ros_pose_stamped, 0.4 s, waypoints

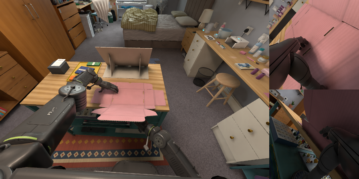R 368 25 806, 38 45 -81, 52 62 59, 81, tips 13 -31 89, 18 110 90, 3 111 91, -11 111 88, -25 101 74. L 603 233 797, 1 -2 -100, 0 100 -2, 81, tips 12 31 89, 18 -110 89, 3 -112 90, -11 -111 88, -26 -105 70. Base. Camera 127 3 1401, 65 3 -76, 5 -100 0
right_pose: {position: {x: 0.3680, y: 0.0250, z: 0.8064}, orientation: {x: 0.325, y: 0.894, z: 0.290, w: 0.105}}
right_gripper: {position: 0.0806}
right_thumb: {thumb_x: 0.0126, thumb_y: -0.0310, thumb_z: 0.0890}
right_index: {index_x: 0.0178, index_y: 0.1101, index_z: 0.0895}
right_middle: {middle_x: 0.0032, middle_y: 0.1110, middle_z: 0.0905}
right_ring: {ring_x: -0.0106, ring_y: 0.1112, ring_z: 0.0878}
right_little: {little_x: -0.0246, little_y: 0.1013, little_z: 0.0745}
left_pose: {position: {x: 0.6032, y: 0.2330, z: 0.7973}, orientation: {x: -0.002, y: 1.000, z: -0.008, w: 0.005}}
left_gripper: {position: 0.0806}
left_thumb: {thumb_x: 0.0117, thumb_y: 0.0314, thumb_z: 0.0888}
left_index: {index_x: 0.0177, index_y: -0.1103, index_z: 0.0893}
left_middle: {middle_x: 0.0027, middle_y: -0.1116, middle_z: 0.0898}
left_ring: {ring_x: -0.0106, ring_y: -0.1112, ring_z: 0.0876}
left_little: {little_x: -0.0261, little_y: -0.1052, little_z: 0.0698}
base: {forward: 0.0000, left: 0.0000, turn_left: 0.000}

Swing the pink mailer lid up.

right_pose: {position: {x: 0.3995, y: 0.0428, z: 0.8216}, orientation: {x: 0.430, y: 0.888, z: 0.144, w: 0.070}}
right_thumb: {thumb_x: 0.0132, thumb_y: -0.0318, thumb_z: 0.0886}
right_index: {index_x: 0.0178, index_y: 0.1105, index_z: 0.0899}
right_middle: {middle_x: 0.0032, middle_y: 0.1104, middle_z: 0.0903}
right_ring: {ring_x: -0.0106, ring_y: 0.1106, ring_z: 0.0883}
right_little: {little_x: -0.0259, little_y: 0.1070, little_z: 0.0667}
left_pose: {position: {x: 0.6016, y: 0.2330, z: 0.7885}, orientation: {x: 0.000, y: 1.000, z: 0.006, w: 0.001}}
left_thumb: {thumb_x: 0.0127, thumb_y: 0.0304, thumb_z: 0.0898}
left_index: {index_x: 0.0177, index_y: -0.1103, index_z: 0.0903}
left_middle: {middle_x: 0.0035, middle_y: -0.1042, middle_z: 0.0954}
left_ring: {ring_x: -0.0106, ring_y: -0.1113, ring_z: 0.0875}
left_little: {little_x: -0.0261, little_y: -0.1053, little_z: 0.0697}
base: {forward: 0.0001, left: 0.0002, turn_left: 0.000}
